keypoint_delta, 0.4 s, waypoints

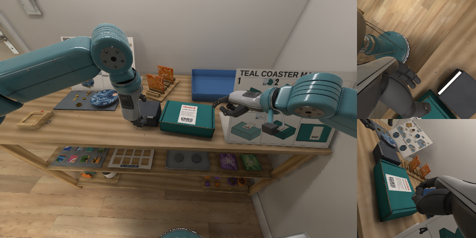R 176 325 315, -8 98 18, -54 -19 82, 0, tips 32 78 94, 29 110 121, 5 41 64. L -123 298 329, 15 69 70, 13 -72 68, 44, tips 15 -17 124, 21 -77 125, 4 -77 126. Base. Camera 484, 0 73 68, 100 0 0

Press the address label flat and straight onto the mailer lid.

R512485495501501499501501499t500500500i500500500m500500500 L500500500500497503499504497t500500500i500500500m500500500 B500500500
